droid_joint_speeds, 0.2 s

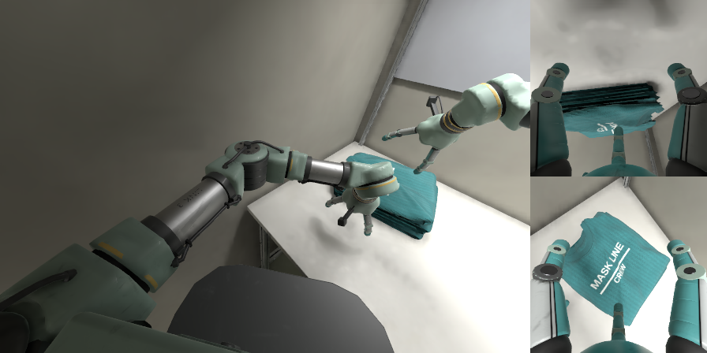R joints 114 49 -116 84 -113 68 -53, 671 -368 255, 55 -3 -84, -27 -95 -15, 142, tips 0 -82 147, 70 41 147, -71 41 147. L joints 84 -12 -93 79 -145 91 152, 506 -213 99, 37 -19 -91, 13 98 -15, 142, tips 0 82 146, 71 -41 147, -71 -41 147. Torso joints 353. Base. Camera 107 12 591, 70 14 -70, 19 -98 0

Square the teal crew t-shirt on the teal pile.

[0.04, 0.02, -0.04, 0.05, -0.07, 0.02, 0.00, 0.00, 0.000, 0.000, 0.000, 0.000, 0.000, 0.000, 0.000, 0.000, 0.000, 0.00, 0.00, 0.00, 0.00, 0.00, 0.00, 0.00, 0.00, 0.000, 0.000, 0.000, 0.000, 0.000, 0.000, 0.000, 0.000, 0.000, 0.000, 0.000, 0.000, 0.00]
